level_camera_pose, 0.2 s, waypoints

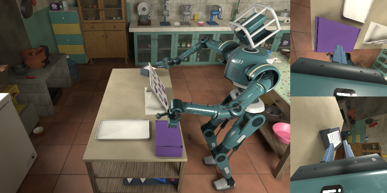R 121 838 1838, -84 37 40, -31 -93 21, 30. L 130 776 864, -7 92 38, 4 -37 93, 0. Base. Camera 980, -1 55 83, 100 1 0
R530710710416537540469407521030 L533694466493592538504463593000 B500500500

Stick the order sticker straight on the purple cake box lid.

R530711710416536540470407520030
